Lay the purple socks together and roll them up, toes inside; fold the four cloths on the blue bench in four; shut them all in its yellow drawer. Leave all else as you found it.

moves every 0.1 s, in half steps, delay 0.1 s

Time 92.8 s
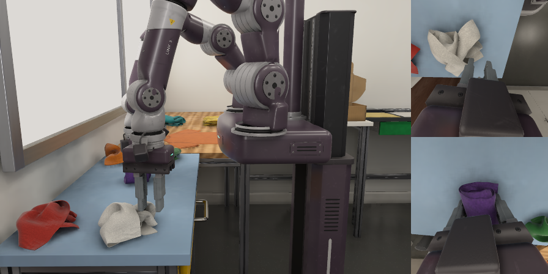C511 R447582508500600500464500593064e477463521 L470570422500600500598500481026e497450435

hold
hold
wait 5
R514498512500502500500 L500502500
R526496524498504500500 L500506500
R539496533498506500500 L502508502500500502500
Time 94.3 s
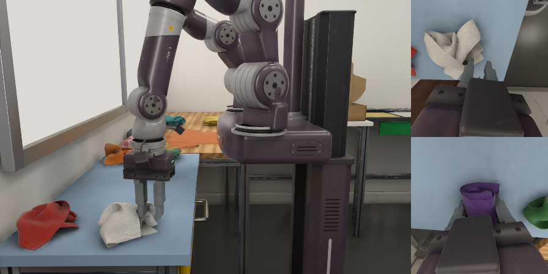C511 R461582521500600499472501596060e480457529 L470575422499600501598501481026e495453433

R547498545500508500500 L502512500
R543498547500508500500 L502512500
R543498549500510498500e494492528 L502512502500500502500e498506498
R543498549500510498500e496494532 L502512502e498512496
R543500547500510500500e503496536 L500512500500500502500e494510494
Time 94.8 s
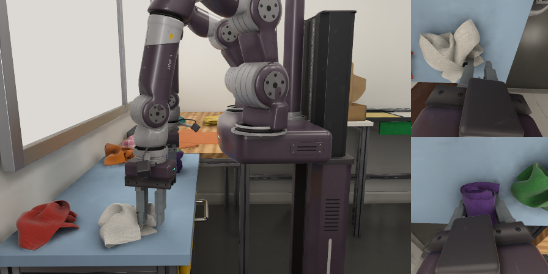C511 R472581534500600500481500598060e481455537 L470578422497600501598504481026e493456432

R541500545500508500500e507498538 L502512500500500502500
R531498536500506500500 L502508500
R520498522500504500500 L502506502500500502500
R512498510
hold
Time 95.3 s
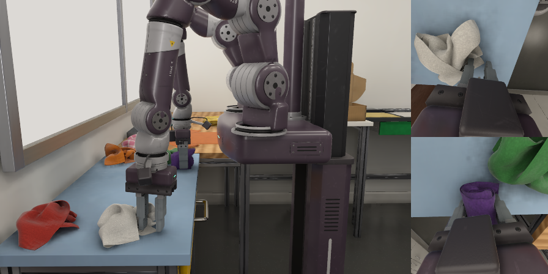C511 R480581543499600499487501599060e482454544 L470581422495600501598505481026e493458431

hold
hold
hold
hold
L502500500
L502502500
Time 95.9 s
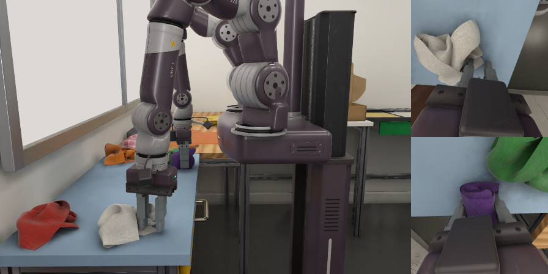C511 R481581543500600500487500599060e482454544 L470581422495600501598505481026e493458431

L500504500
hold
hold
L502500502
hold
L502500500
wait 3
L502500502
L502502502
L502502500
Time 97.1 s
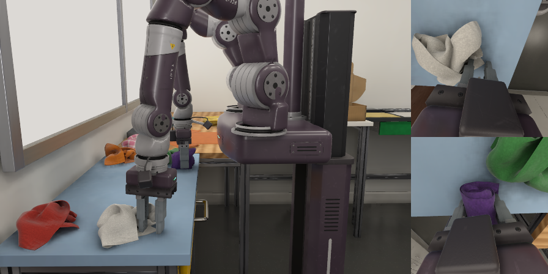C511 R481581543500600500487500599060e482454544 L470582422495600501598505481026e492459431

hold
hold
hold
L502502500500500500494
L500502502
L498502502500500500494
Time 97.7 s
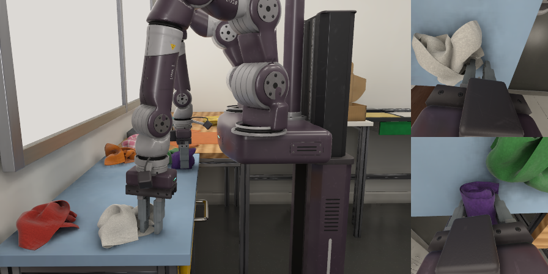C511 R481581543500600500487500599060e482454544 L470582422495600501598505481020e492459431

L498502502
L498502502500500500495
L498502500
L498502500500500500497
hold
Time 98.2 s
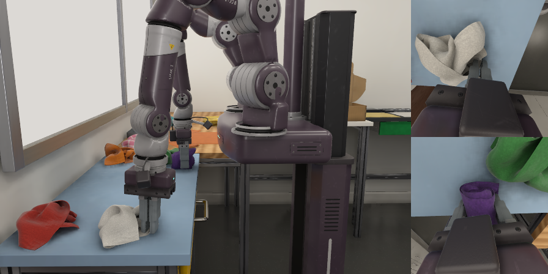C511 R481581543500600500487500599060e482454544 L469582422494600501598506481002e492459431

L500502502500500498497
hold
hold
L502504500500500500504
hold
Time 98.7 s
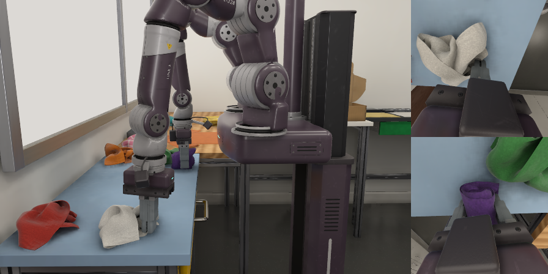C511 R481581543500600500487500599060e482454544 L469582422495600501598505481002e491459431

hold
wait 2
R500500500500500500524 L504492502
L506482502
L506476500
L506476500
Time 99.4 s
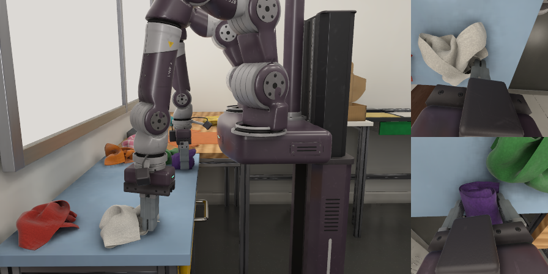C511 R480582543500600500487500599084e482455544 L469580422495600501598505481002e493457432

L504484500
hold
hold
hold
hold
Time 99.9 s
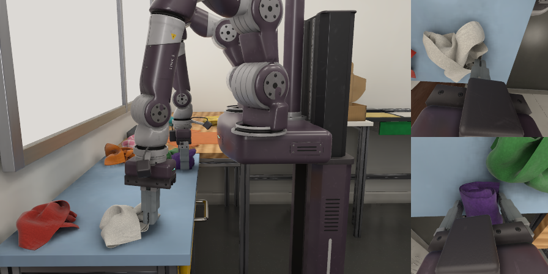C511 R480581543500600500487500599084e482455544 L470578422495600501598505481002e494455433

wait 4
R502496502 L502494500
R502486502e502486500 L502484500e502488498
R502472500e500472500 L502472500e500474498
R502458500e502460498 L502460500e502462500
R502448500e510450500 L502450500e506454502
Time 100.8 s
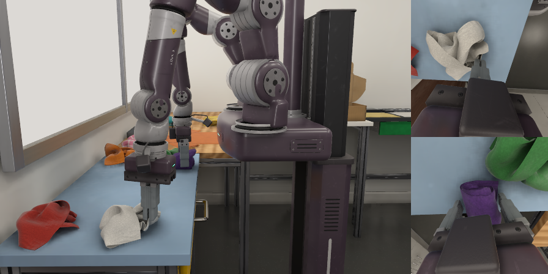C511 R480577543500600500487500599084e483449544 L470573422495600501598505481002e495450433

R502452500e506454500 L502452502e504456500
R502460502e498460500 L502458502e500460498
R502458502e500460500 L500458500e500458500
R502456500e502458500 L500456500e500458500
R502458500e498460498 L502458500e500458498
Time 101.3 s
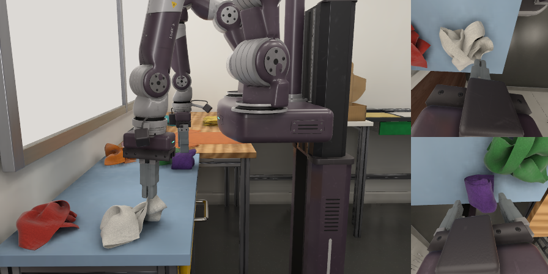C511 R480564543500600500487500599084e484436544 L469561422495600501598505481002e496438433

R502458500e498460500 L502458502e500458498
R502458500e500460500 L502456502e500458500
R502460502e498462500 L502458500e500460498
R502460502e498460500 L502458500e500460498
R502462500e496464500 L502462500e498462498
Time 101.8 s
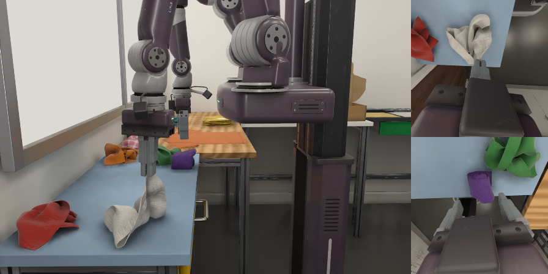C511 R481553543500600500487500599084e484425544 L470550422495600501598505481002e496427433

R502472500e488474498 L502472502e492472496
hold
hold
hold
hold
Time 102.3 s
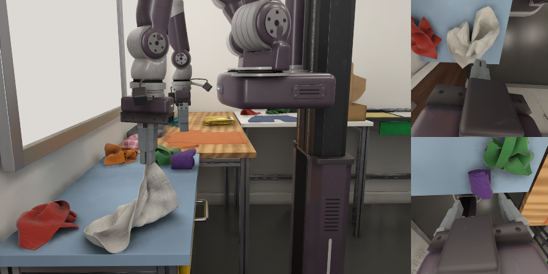C511 R480549543500600500487500599084e482422544 L469545422495600501598505481002e494423432

hold
hold
R496496502498494504500 L496480514502496500500
R492492500494488508500 L492462530504492498500
R492490500492482512500 L489448544504488498500
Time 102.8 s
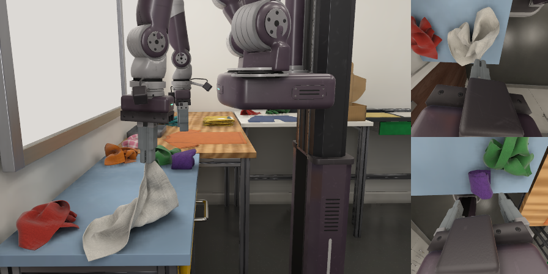C511 R480549543498600499484501599084e483422545 L469543424495600501598505483002e496420435

R488488500490476514500 L487440552506484498500
R488486500488474516500 L485436556506484496500
R486486498488476516500 L483434556508484496500
R486488498490476516500 L483434556508484496500
R486488498490476516500e516496526 L483434558508484496500e514484516
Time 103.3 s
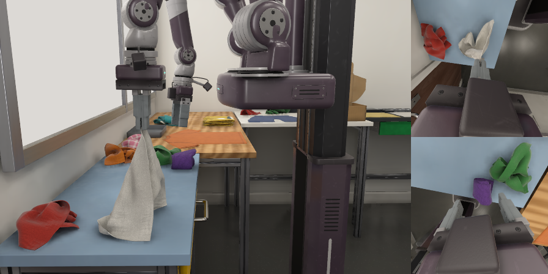C511 R476546543486598488462506592084e484420551 L465526438497600505600503497002e504410445

R488488498488476516500e516498528 L483436560508482498500e526472524
R488486500488474516500 L483440562510480500500e528478522
R488486500490474514500 L481444566512478500500e522482518
R486488498490476514500e498500516 L479448570514476502500e516482516
R486488498490476516500 L477450572514476504500
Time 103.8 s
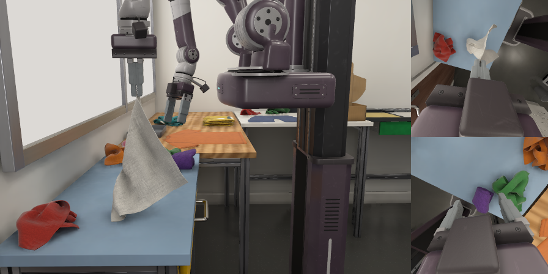C511 R472542543477594474440507580084e486419559 L459510455497599512599501516002e511404451

R486488500488476516500 L477452572514476504500
R488488498488476516500 L477450574514476504500
R486486498490476516500 L479450574514476504500
R486486498490476516500 L477450572516476504500
R486488498490476514500 L477452570516478504500
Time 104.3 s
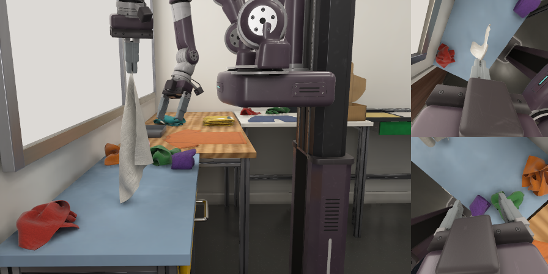C511 R468539543471587459422504563084e486420567 L453497474490597521593502538002e515401454

R490490498492480512500 L483462556512482504500
R494492500494488508500 L489472538508488504500
R498496500496494504500 L496484518504494502500
L500494504502498500500
L502498500
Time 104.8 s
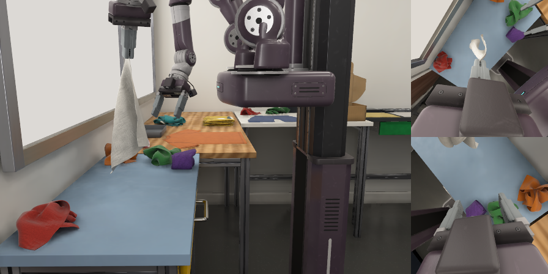C511 R466538543471582451414501551084e486421570 L450490485485595526588501548002e516400456

L502498498
hold
hold
hold
hold
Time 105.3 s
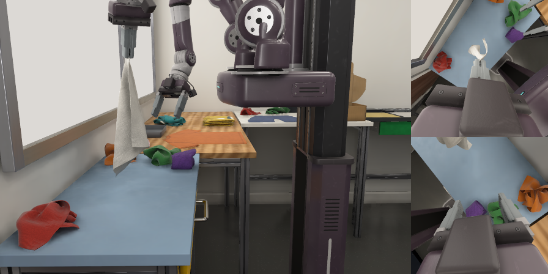C511 R466538543471582451414501552084e486421570 L450490485485595527588500548002e516400455

R502498498
R502498496
hold
hold
L502498498
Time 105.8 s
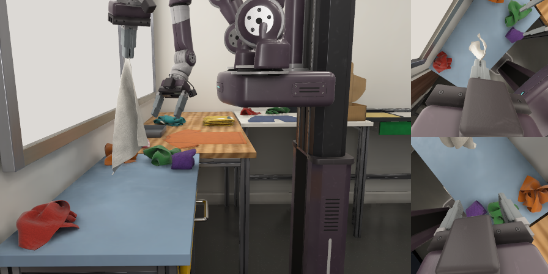C511 R466538542471582451414501552084e486421570 L450490485485595527588500548002e516400455

hold
hold
hold
hold
hold
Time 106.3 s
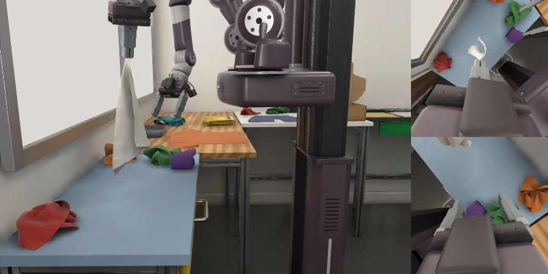C511 R466538542471582451414501552084e486421570 L450490485485595527588500548002e516400455

hold
hold
hold
hold
hold
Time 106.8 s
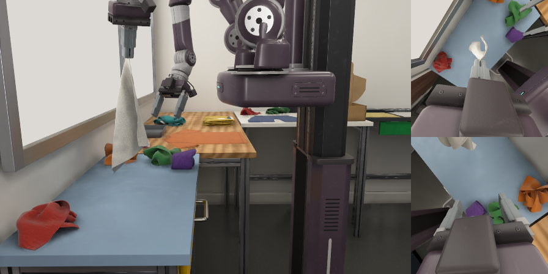C511 R466538542471582451414501552084e486421570 L450490485485595527588500548002e516400455

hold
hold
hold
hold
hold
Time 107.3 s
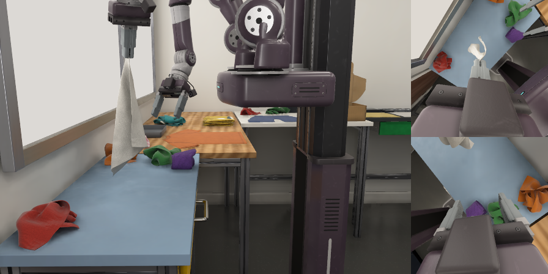C511 R466538542471582451414501552084e486421570 L450490485485595527588500548002e516400455

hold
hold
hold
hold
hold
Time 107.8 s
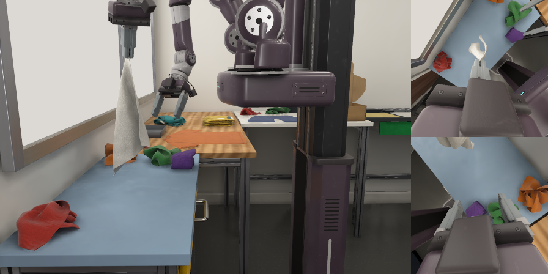C511 R466538542471582451414501552084e486421570 L450490485485595527588500548002e516400455

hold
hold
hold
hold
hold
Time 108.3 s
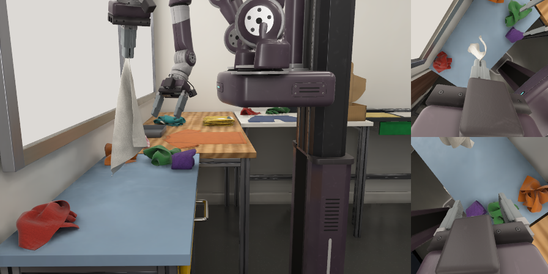C511 R466538542471582451414501552084e486421570 L450490485485595527588500548002e516400455

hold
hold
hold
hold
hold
